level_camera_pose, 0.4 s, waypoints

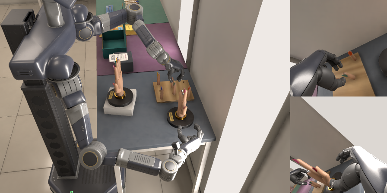R 189 926 775, -6 6 100, 100 0 6, 55, tips 15 12 124, 24 82 126, 6 82 125, -10 41 66, -21 39 60. L 158 928 1112, 0 100 1, -94 0 -33, 27, tips 15 -26 125, 24 -68 125, 6 -68 125, -10 -40 66, -22 -39 60. Base. Camera 1046, 0 69 73, 100 0 0
R547731444494506600600500506055t500500500i500500500m500500500r500500500l500500500 L539732528500600501406500467027t500500500i500500500m500500500r500500500l500500500 B500500500

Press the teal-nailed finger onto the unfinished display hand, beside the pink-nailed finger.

R547732444494506600600500506055i501500500r500500499l500500499 L540744528500600501405500468012t500492500i500508500m500508500
